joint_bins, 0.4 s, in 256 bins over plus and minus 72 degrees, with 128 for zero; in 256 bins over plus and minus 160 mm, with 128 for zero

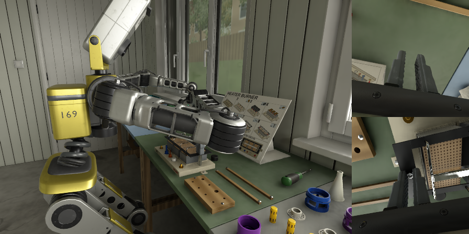R joints 73 40 -76 119 79 -99 74, 374 -128 82, 3 -1 -100, -3 100 -1, 9. L joints 98 40 -108 73 -80 79 -147, 543 269 82, 0 -1 -100, -3 100 -1, 17. Torso joints 301. Base. Camera -6 -779 398, 38 89 -23, 92 -39 -1

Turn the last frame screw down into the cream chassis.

124 127 132 128 126 124 218 0 128 128 128 128 128 128 128 39 128 128 128 128
